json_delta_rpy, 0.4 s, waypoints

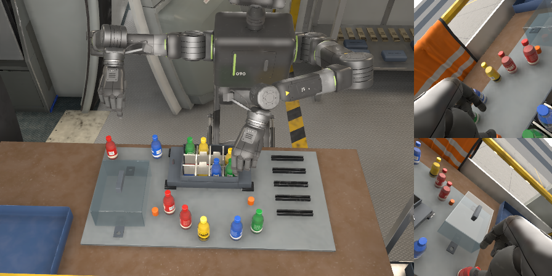R 400 -428 214, 6 0 -100, 100 0 6, 20, tips 15 23 125, 15 71 125, 6 44 75, -10 40 66, -22 39 60. L 568 -59 151, 5 -2 -100, -91 41 -5, 19, tips 15 -23 124, 15 -70 126, 6 -43 71, -10 -40 65, -22 -39 59. Base. Camera 1336 -132 1087, -69 -2 -73, -3 100 0

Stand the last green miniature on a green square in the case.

{"right": {"position": {"x": -0.3, "y": -0.4, "z": -0.3}, "thumb": {"thumb_x": 0.2, "thumb_y": -0.1, "thumb_z": 0.0}, "index": {"index_x": -0.1, "index_y": 0.3, "index_z": 0.0}, "middle": {"middle_x": 0.0, "middle_y": 0.0, "middle_z": 0.1}, "little": {"little_x": 0.2, "little_y": 0.0, "little_z": 0.1}}, "left": {"position": {"x": 84.0, "y": 36.7, "z": -11.3}, "rotation": {"roll": 0.0, "pitch": 0.1, "yaw": 26.2}, "grip": 0.19, "thumb": {"thumb_x": 0.2, "thumb_y": 0.4, "thumb_z": 0.0}, "index": {"index_x": -0.3, "index_y": 0.7, "index_z": -0.1}, "middle": {"middle_x": 0.3, "middle_y": 0.1, "middle_z": 3.0}, "ring": {"ring_x": 0.0, "ring_y": 0.0, "ring_z": 1.6}, "little": {"little_x": 0.2, "little_y": 0.0, "little_z": 0.2}}, "base": {"forward": 0.1, "left": 0.1, "turn_left": 0.0}}
